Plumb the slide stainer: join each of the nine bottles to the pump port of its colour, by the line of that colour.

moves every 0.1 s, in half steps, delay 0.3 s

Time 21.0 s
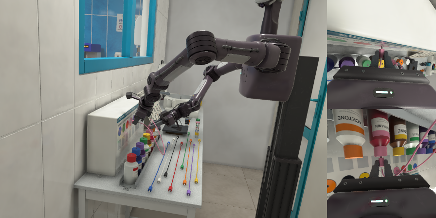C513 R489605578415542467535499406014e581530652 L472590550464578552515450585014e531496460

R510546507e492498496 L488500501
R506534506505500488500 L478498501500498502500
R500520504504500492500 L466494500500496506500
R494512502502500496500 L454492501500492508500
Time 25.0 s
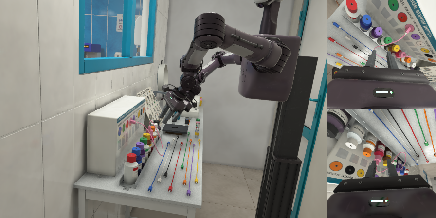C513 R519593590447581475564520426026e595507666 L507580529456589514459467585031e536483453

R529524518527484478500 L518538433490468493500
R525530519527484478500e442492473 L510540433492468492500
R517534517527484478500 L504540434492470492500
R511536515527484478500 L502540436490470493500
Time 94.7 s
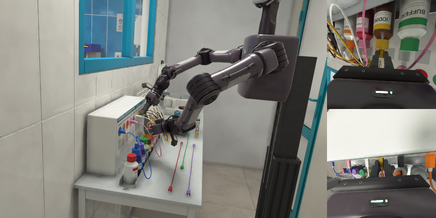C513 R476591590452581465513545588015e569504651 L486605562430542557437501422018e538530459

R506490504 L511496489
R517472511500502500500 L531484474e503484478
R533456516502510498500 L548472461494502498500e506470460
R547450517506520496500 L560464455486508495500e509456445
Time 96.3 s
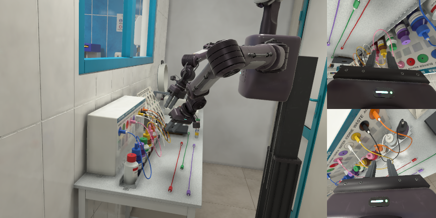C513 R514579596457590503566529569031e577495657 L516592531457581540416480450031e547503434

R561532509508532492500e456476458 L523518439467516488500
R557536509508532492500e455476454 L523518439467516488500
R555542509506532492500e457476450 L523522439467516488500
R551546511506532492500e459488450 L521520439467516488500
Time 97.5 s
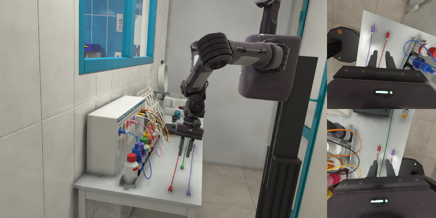C513 R548607602490593537599507509023e554495634 L531608493487598483401487500023e540498442

R531560510504522494500 L525556475475512491500
R525552509502512496500 L523556481486508495500
R516536503e506534500 L515542487
R508514500 L510518493
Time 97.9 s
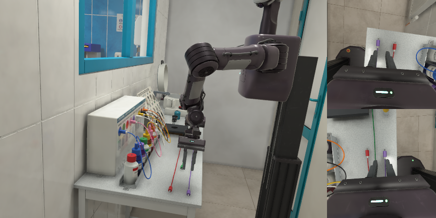C513 R556622604506591541599500485023e552509628 L536621484493592460401499515023e532508458

hold
R502498500 L502498502
hold
hold
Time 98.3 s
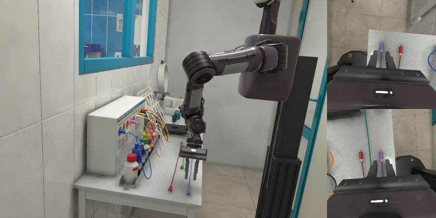C513 R557627605507591541599500483023e553513628 L538627482493591458401500516023e532512460

hold
L502498502
hold
R502498500
L502498500
hold
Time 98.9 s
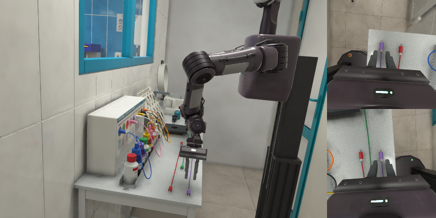C513 R558627605507591541599500483023e553513628 L538627483493591459401500516023e532512460

R502500502 L502500498
R505516510 L501514490500498500500
R505532516 L499532482
R505540520 L497540478500498500500
R503540520500498502500e512528507 L497540478500498500500e513532485
R505534518e515530511 L499534482e517534483
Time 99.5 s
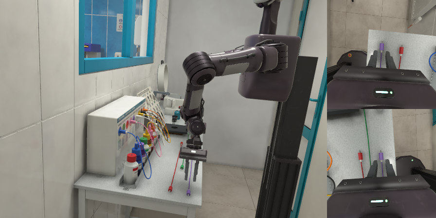C513 R558629606508591541599499483023e553514629 L538629481494591459401500515023e533513460

R505524512e513524511 L501524488e515526485
R502514506e508514506 L502512494e510518491
R502506504 L502506498e508512492
hold
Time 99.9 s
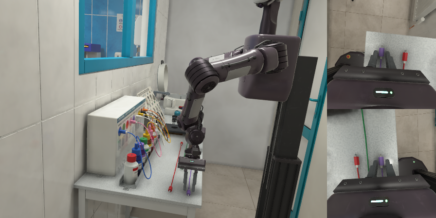C513 R558637610507591542599500484023e556519630 L537637477494591458401500514023e535519457

hold
R502500500 L502498500
R502500500500500500477 L502498500500500500477
hold
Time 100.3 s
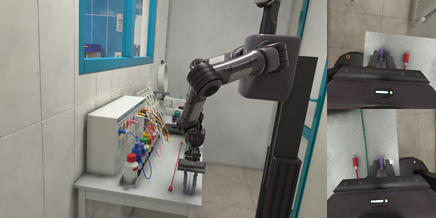C513 R558639611507591542599500484023e557521631 L537639476494591458401500514023e537522455

hold
hold
hold
hold
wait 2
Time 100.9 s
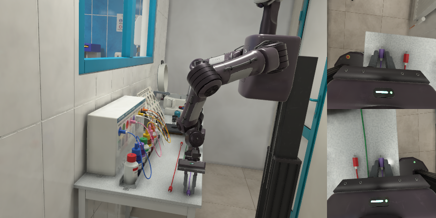C513 R558639610507591542599500484014e557521631 L537639476494591458401500514015e537522455

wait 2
R504478498 L504472504500498502500
R502454496500498500500 L503446510502496502500
R484436495498488504500 L489434519512492507500
R468430494496478506500 L475436523523486511500
R458430492494472508500 L467440526529484512500
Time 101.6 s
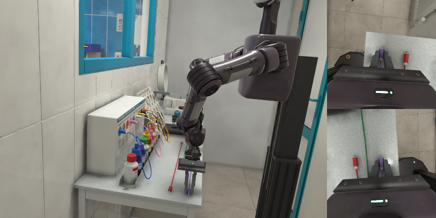C513 R559637610507591541599500484014e557520632 L537637477494591458401500514014e537521454

R453436489493472510500 L465446526531484512500
R451438485493470510500e505446516 L465448526531482514500
R453440481495470510500e503448510 L465446526529482514500e537468452
R457440476494470508500e505454512 L465444526529482514500
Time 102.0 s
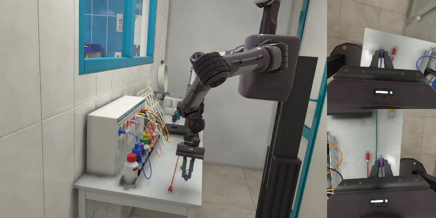C513 R552623609497592539600504498014e557510636 L532623482491595472400491504014e541511443

R456442472492470508500e509458514 L467444526529484512500
R458442470493468510500e513460515 L467444526529484512500
R458440468493468510500e517460517 L467444526529482514500
R456442468493470510500e517462515 L469444526531482514500
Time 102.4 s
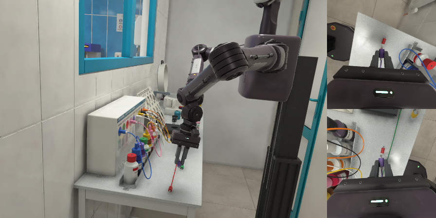C513 R542609604482593532597512521014e558499640 L524611487483598492402482488014e550504431

R456446466493470510500e517466513 L469444526531484514500
R454448465493470510500 L466446528529484514500
R452452463493470510500 L464450532529482514500
R450458459493470510500 L462454536529482512500
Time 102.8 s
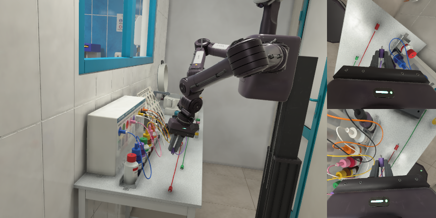C513 R532597597469593521588520542014e562490643 L517599493473596511407477470014e561501422

R447464457492470508500 L462458540529484512500
R445472453494470508500 L460466542529484514500
R445478451493470510500 L459474546531482514500
R445486449493470510500e491500490 L457482551531482514500
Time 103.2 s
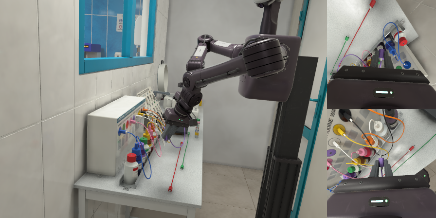C513 R521586588459591508575529560014e565485645 L508588499461588527415476453014e568501418

R443490449493470510500e487502487 L457488553529484514500
R445494449493468510500e487510489 L459496552529484514500
R443498449493468510500e485516487 L459502554529482514500
R441504453493470510500e481518481 L459512552529482514500
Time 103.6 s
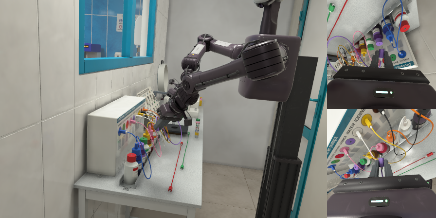C513 R508582578453588493557537574014e564484644 L499582509448576539424480437014e567502418

R440512459493470510500e481522481 L461524546529484514500
R438524473493470510500e481528481 L466540536529484514500
R439534485492472508500 L473554524529484514500
R450534499494480506500 L483558513521488511500e472554542
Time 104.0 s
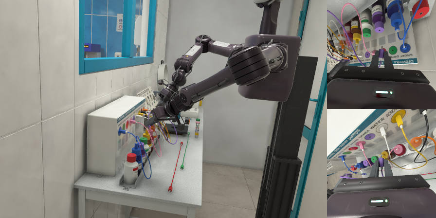C513 R495582566450583477535544583014e560486640 L489583521435560546435488425014e559507423

R464530506496488504500 L490552507512492507500e478542537
R482516505 L498530504506496504500
R498504502 L504510502
hold
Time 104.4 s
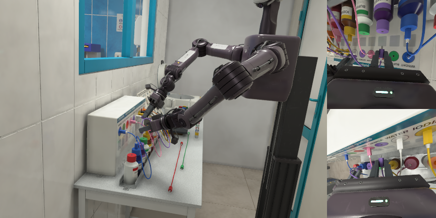C513 R480589562451579463515550586014e556493636 L481595526424543549445499416014e552521433

hold
hold
hold
hold
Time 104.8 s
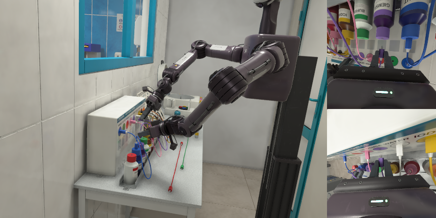C513 R479590562451578462513550585014e556494636 L481598527423542549446500416014e552522434

hold
hold
hold
hold
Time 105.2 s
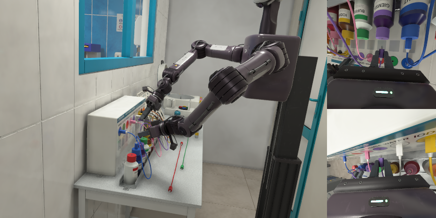C513 R478590562451578462514550585014e556494636 L481598527423542549446500416014e552522434

hold
hold
R494500502 L502510502
R484500501 L502522502
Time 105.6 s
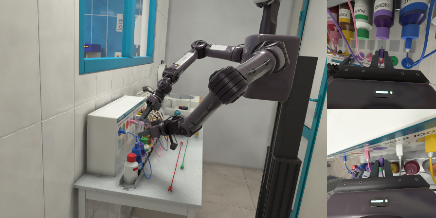C513 R479590562451578462514550585014e556494636 L481598527423542549446500416014e552522434

R484500501 L504522502
R486498505 L504516502
R488498505500500502500 L502512502
R490498503 L502514500500500498500
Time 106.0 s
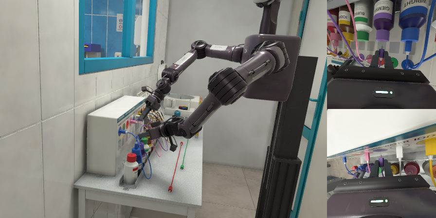C513 R476590562451578462514550585014e555495634 L481601527423542549446500416014e551524435

R494500502 L504520498498500496500
R492500502 L506532496496500494500
R490502503 L508544492493500490500
L510554491491500488500e491506513
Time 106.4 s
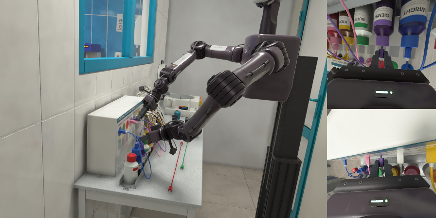C513 R474591563451578462513550586014e554495634 L481603527424542549446501416014e551525437

L509556489
R490502503 L509552489
hold
R488502503 L508546492
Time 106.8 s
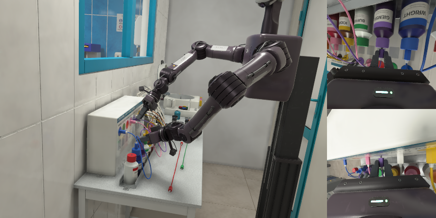C513 R474591563451578462513550586014e554496633 L481605527423542549447501415014e550526438

R478500507500502502500 L504532494493500490500
R467496510500504504500 L498518498496500494500
R457494514502506506500 L494512500498500496500
R447492517502508508500 L490506503498500498500
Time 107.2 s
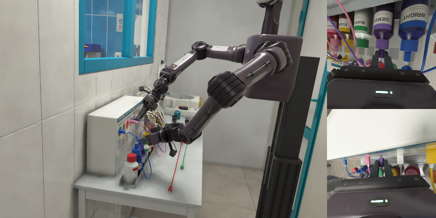C513 R474591563451578461513550585014e554496633 L481605527423541549447501415014e550526438

R451492517500508508500
L490504503
R451492517
R453492517
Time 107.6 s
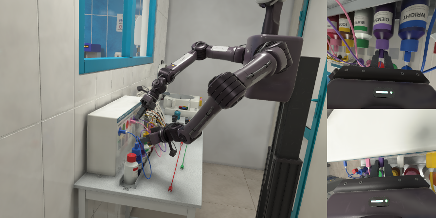C513 R472591563452579462513550586014e553497632 L481605527423542549447501416014e550527438

R469494512500506508500 L494502502
R486496507500502506500 L500500500500500500500
R498498502500502504500 L502496500
R506498500500500502500e500494500 L504492500500500502500
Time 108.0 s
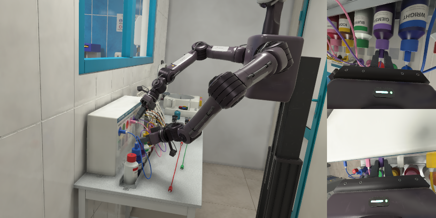C513 R472591563452579461513550585014e554497632 L481605527423542549446501416014e550526438

R508498500
hold
hold
R508498500500500500517 L502492502500500502517
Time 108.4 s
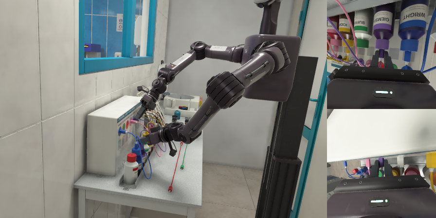C513 R472591563452578461513550585014e554496633 L481605527424542549446501416014e550526437

hold
hold
hold
R504498502
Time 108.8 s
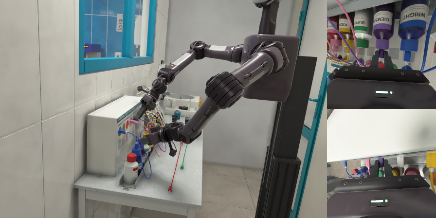C513 R472591563451578462513550585014e554495633 L481605527424542549446501416014e551526437

hold
R502498502 L506500498
R513482509 L523490487
R527464519502504500500 L545478473
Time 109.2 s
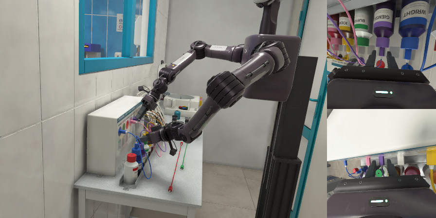C513 R473590563451578462513550585031e554495633 L481604527423541549446500416031e551526437

R543452524504514496500 L556470467490506497500e526462458
R555452523506524492500 L558468467479512491500e527446454
R563464516506530492500 L548474471473516489500
R567480510507532490500 L539482478469518488500
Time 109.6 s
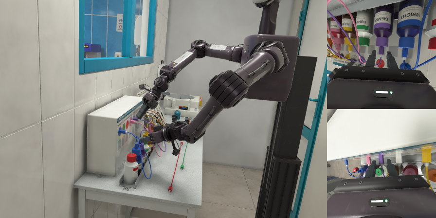C513 R475587565451579463514550586031e556492636 L486602524424542549446500416031e554524433

R570492506507532490500e497478490 L533482480469518486500
R572496502507530490500 L531484480469518486500
R574502502507530490500 L535486478469518486500
R574502504507532490492 L537488476469518486492
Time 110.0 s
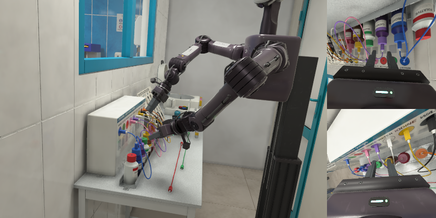C513 R488579569450583477535544582031e560486640 L496597517433556548437490423031e560513423

R575506510507532490500 L535490474469518486500
R571510516508532492500e482496471 L535496474469518486500
R567516524508532492500e485498475 L532500472469518486500
R562522533507532490500e487506483 L530504470469518486500
